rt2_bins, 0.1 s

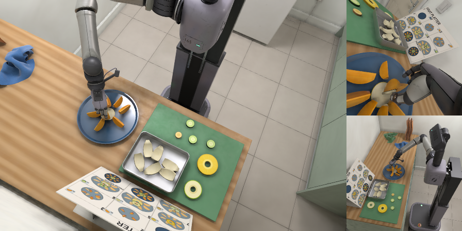R 487 -214 88, 0 0 -100, 81 59 0, 32, tips 12 9 105, 13 70 105, 5 37 63, -8 33 56. Base. Camera 800 160 1016, -42 -11 -90, -44 89 10

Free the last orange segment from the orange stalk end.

0 128 128 126 128 128 128 153 128 128 128 128 128 128 128 128 128 128 128 128 128 128 128
